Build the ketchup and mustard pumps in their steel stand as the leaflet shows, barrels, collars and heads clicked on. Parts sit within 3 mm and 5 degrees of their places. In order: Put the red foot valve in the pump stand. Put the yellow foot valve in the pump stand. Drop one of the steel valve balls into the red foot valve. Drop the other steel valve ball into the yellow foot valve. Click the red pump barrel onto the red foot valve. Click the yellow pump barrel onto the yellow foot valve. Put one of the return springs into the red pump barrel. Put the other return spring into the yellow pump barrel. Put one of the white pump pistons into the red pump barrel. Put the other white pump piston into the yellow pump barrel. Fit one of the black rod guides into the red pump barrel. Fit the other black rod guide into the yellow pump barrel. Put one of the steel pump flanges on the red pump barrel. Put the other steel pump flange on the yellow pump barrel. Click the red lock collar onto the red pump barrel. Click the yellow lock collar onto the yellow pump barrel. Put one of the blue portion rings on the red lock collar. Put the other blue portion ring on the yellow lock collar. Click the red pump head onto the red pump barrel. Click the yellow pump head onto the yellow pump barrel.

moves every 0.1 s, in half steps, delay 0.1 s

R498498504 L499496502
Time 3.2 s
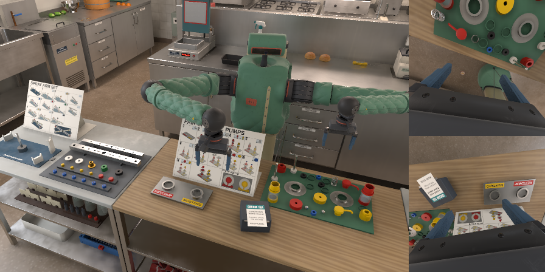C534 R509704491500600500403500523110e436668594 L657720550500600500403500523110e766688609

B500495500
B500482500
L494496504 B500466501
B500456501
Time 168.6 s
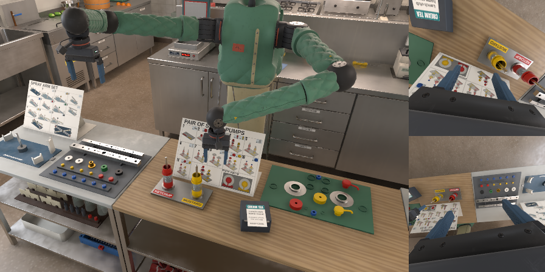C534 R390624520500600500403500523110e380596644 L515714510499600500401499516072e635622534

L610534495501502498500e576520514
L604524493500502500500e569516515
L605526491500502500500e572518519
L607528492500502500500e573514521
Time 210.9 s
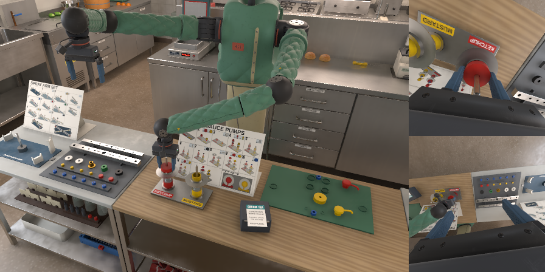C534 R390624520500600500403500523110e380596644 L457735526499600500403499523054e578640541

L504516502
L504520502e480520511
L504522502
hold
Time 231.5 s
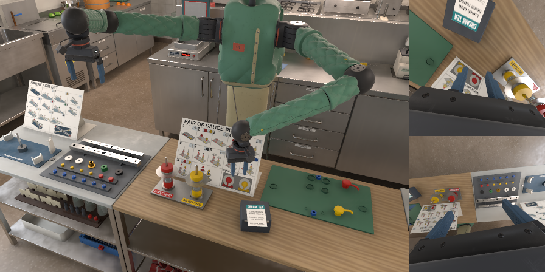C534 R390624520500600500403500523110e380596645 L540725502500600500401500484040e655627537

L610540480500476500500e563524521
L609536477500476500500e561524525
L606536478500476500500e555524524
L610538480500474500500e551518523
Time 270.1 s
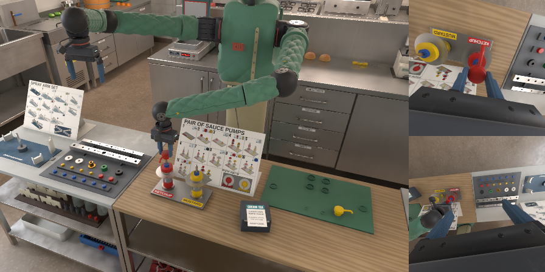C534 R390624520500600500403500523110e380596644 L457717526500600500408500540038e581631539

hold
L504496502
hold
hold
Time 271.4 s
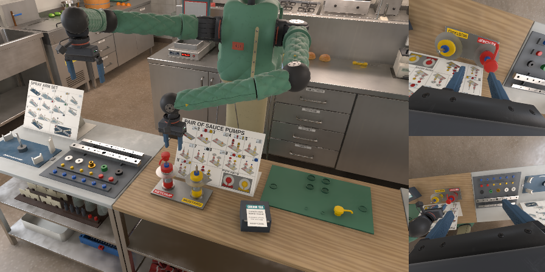C534 R390623520500600500403500523110e380595644 L469705524500600499406500533052e593622536

L606520478500480500500e582516490
L606520478500482500500e578514493
L607526481501482498500e581518496
L610524478501480498500e584520500
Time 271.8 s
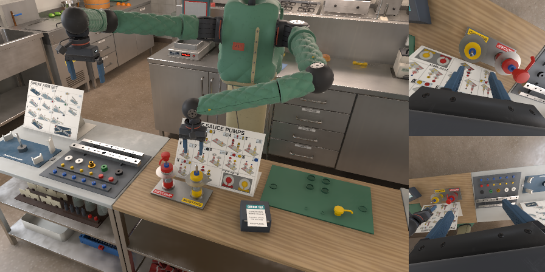C534 R390624520500600500403500523110e380596645 L491709519500600499402500520056e614623533

L605524480502480501500e581516503
L608524479500480500500
L608526479500480500500
L606524478500480500500
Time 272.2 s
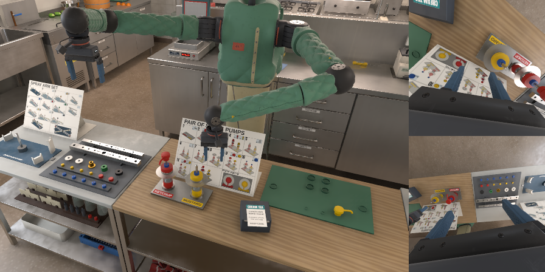C534 R390624520500600500403500523110e380596645 L513715514500600499400500505056e635624534

L607524476500480500500e576514514
L608524479501482498500e571514516
L605522480501482498500e572512519
L610526480500480500500e573514521
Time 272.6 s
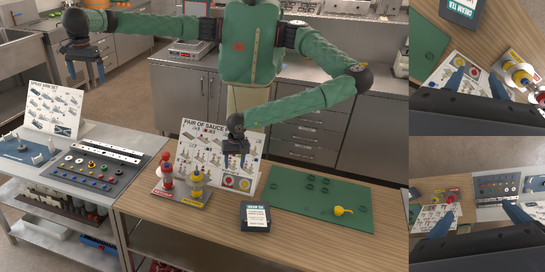C534 R390624520500600500403500523110e380596645 L535720509500600499400500491056e653626537

L610526478500480500500e575514524
L609522477500480500500e567514525
L605524480500482500500e563514526
L608524479500480500500e562512527
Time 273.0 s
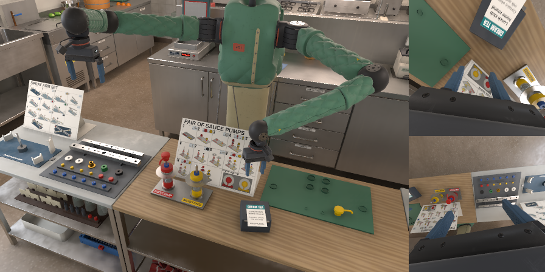C534 R390624520500600500403500523110e380596645 L557726505500600500403500477056e671628543

L608528479500480500500e561520531
L609522477500480500500e560516533
L606524478500482500500e551510529
L610528480500480500500
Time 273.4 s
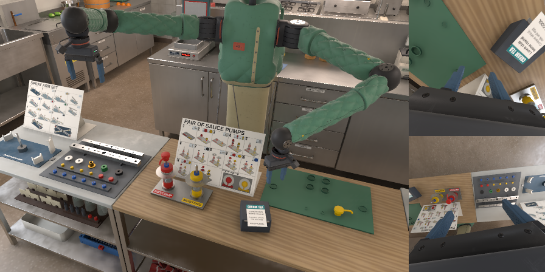C534 R390623520500600500403500523110e380595645 L579731500500600500407500463056e687629550

L609522477500480500500
L608524479500480500500e544512531
L606526478500480500500e538512528
L609526477500480500500e534510527
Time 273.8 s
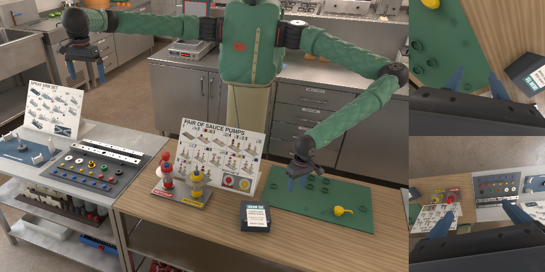C534 R390624520500600500403500523110e380596645 L601737496500600500413500451056e700631559

L608526479500482500500e531512525
L606524478498482499500e529510525
L608526479500480500500e525516523
L606524478500480500500e523512522
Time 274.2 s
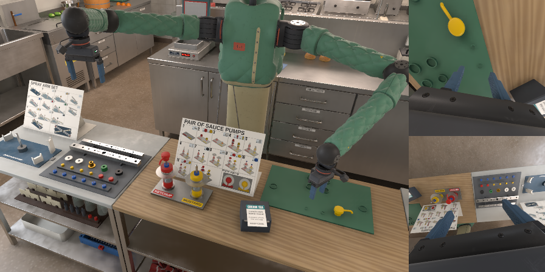C534 R390624520500600500403500523110e380596645 L624743491500600500421500439056e710632567

L598526482500482500500
L582526484498484499500
L554524489
L528520496501496498500
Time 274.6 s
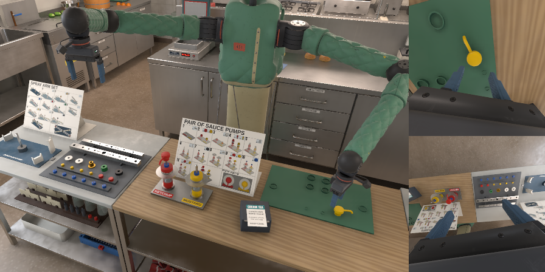C534 R390624520500600500403500523110e380596644 L644749486500600500430500429056e716634573

hold
L502500501
hold
hold
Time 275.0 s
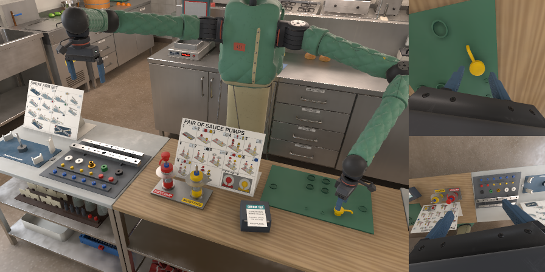C534 R390624520500600500403500523110e380596644 L647752486500600500431501428056e716635573

hold
hold
L499508502
L499520502
L498532504
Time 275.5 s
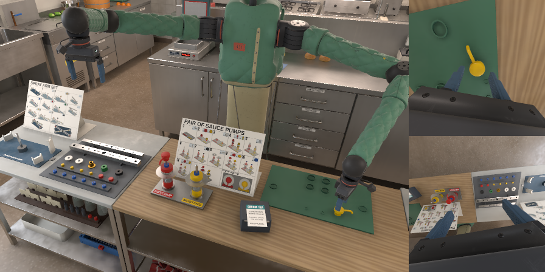C534 R390624520500600500403500523110e380596644 L647754486500600500431500428056e716635573

L498534504e474516479
L498528504
L500514500497498501500
L501506503
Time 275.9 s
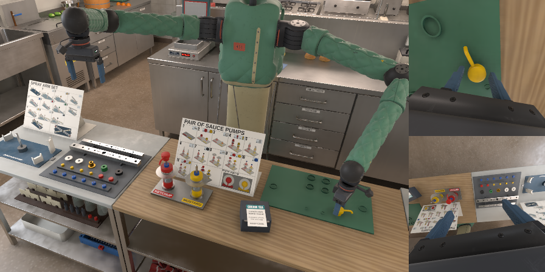C534 R390624520500600500403500523110e380596644 L647760486500600500431500428056e714637571

hold
hold
L501498503500500500473
hold
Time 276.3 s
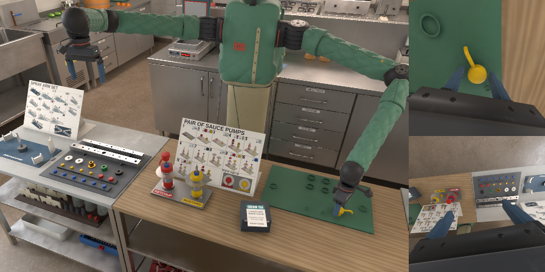C534 R390624520500600500403500523110e380596645 L647761486500600500431500427056e714638571

hold
hold
hold
hold
L499478502500502500490
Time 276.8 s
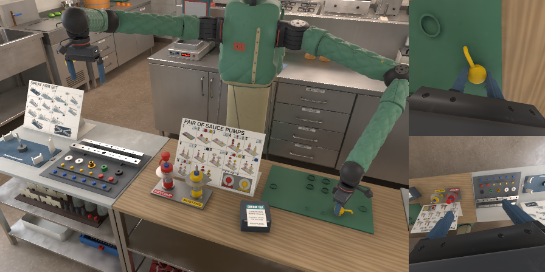C534 R390624520500600500403500523110e380596644 L647761486500600500431500427038e714638571

L492458503500504500500
L469438507500510500500
L441432513500520500500
L418442516501528498500e466488467
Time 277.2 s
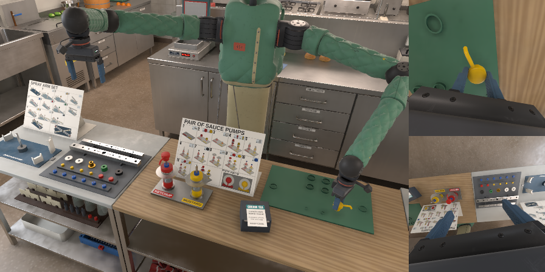C534 R391624520500600500403500523110e380596645 L643752486500600499428499431038e715636572

L401454520500532500500e456490459
L394464522500534500500e448494453
L391468523500536500500e442498451
L394468522500536500500e440502452
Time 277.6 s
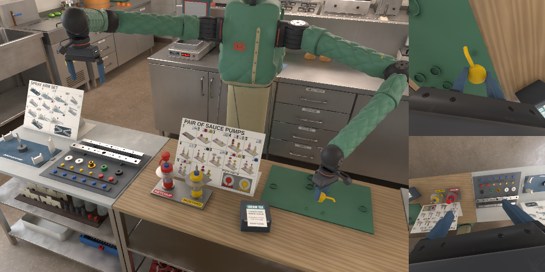C534 R390624520500600500403500523110e380596644 L622744490500600499413500450038e710632567

L392470521502538501500e434500450
L391470523502538501500e427498447
L394470522500536500500
L395470520500536500500
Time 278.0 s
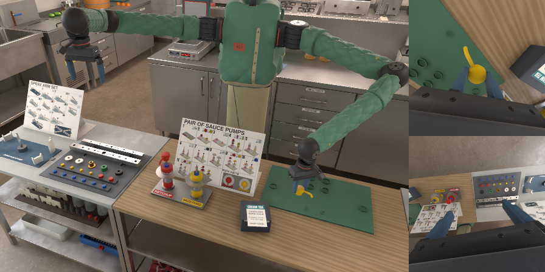C534 R390624520500600500403500523110e380596645 L600738494500600500403500475038e699631558

L392470521500536500500e422504453
L392470521500536500500e419498454
L393470519499536502500e413494454
L393470519499536502500
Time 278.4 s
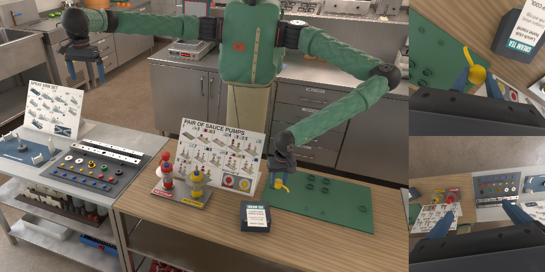C534 R390624520500600500403500523110e380596645 L576732498500600500400500502038e686629550

L397470521500536500500
L397470521500536500500
L395468520500536500500e404498465
L395470520500536500500e397496467
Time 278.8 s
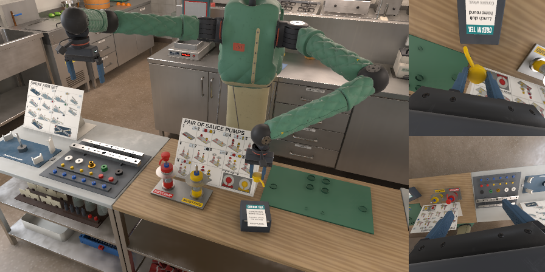C534 R390624520500600500403500523110e380596645 L554726502500600500404500528038e669628542

L393468519500538500500e394496470
L395470520499536502500e396504475
L392468521499536502500e394504479
L395470520499536502500e395502481
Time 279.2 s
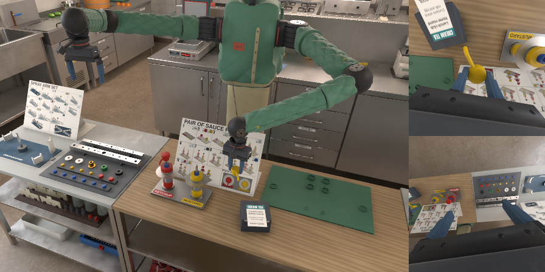C534 R390624520500600500403500523110e380596645 L531720506500600500415500552038e651626536

L397472521500538500500e389504485
L394470522500538500500e390506490
L396466518499536502500e388502494
L404480519499532502500e393510498
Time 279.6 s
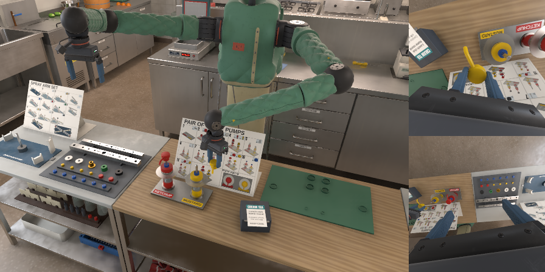C534 R390624520500600500403500523110e380596645 L508715509500600500432500573038e631624533

L411482518499530502500
L441492513497520501500
L471502508500512500500
L492504503
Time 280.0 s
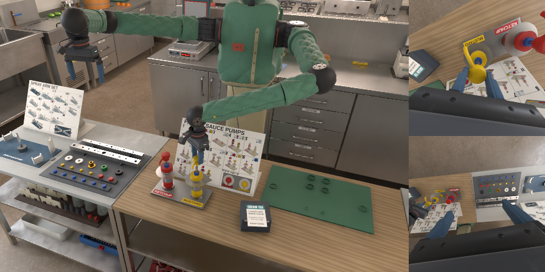C534 R390624520500600500403500523110e380596644 L492713512500600499446501584038e615624533

hold
hold
hold
hold
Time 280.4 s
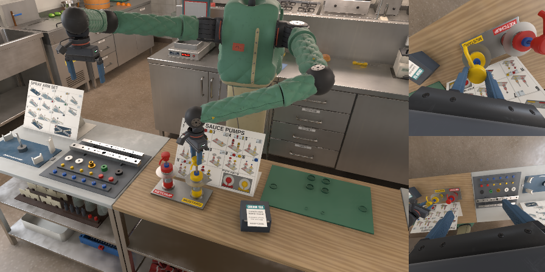C534 R390624520500600500403500523110e380596644 L491714512500600500448500585038e613625533

L501500503
L502502501
L504506502
L504506502
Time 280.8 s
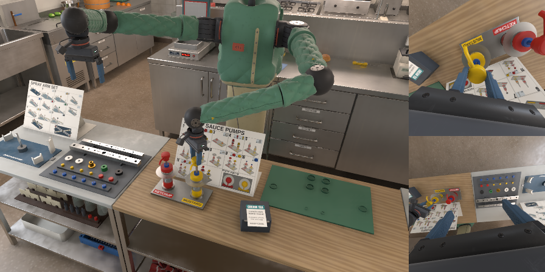C534 R390624520500600500403500523110e380596645 L491714512500600500447500585038e613625533

L504508502
L502508501
L503510503
L503512503
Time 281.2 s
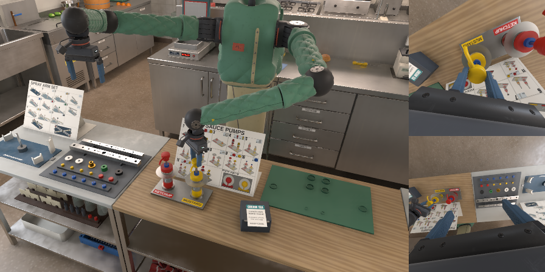C534 R390624520500600500403500523110e380596644 L491716512500600500447500585038e613626533

L504514502
L502514501
L504518502
L503520503
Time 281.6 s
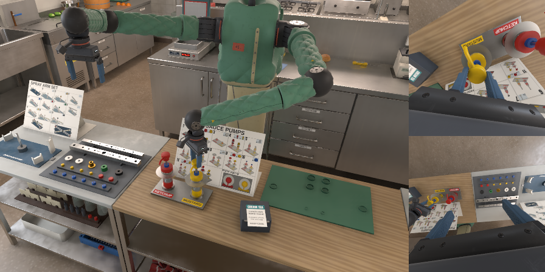C534 R390624520500600500403500523110e380596644 L491717512500600500447500585038e612628533

hold
L503512503
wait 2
L504500502e482504501
L504486502
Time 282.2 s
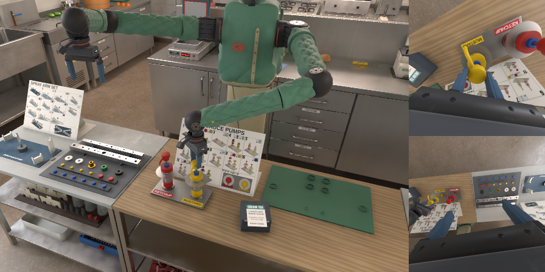C534 R390624520500600500403500523110e380596644 L491718512500600500447500585038e612628533

L504472502
L503460503
L503460503
L503470503
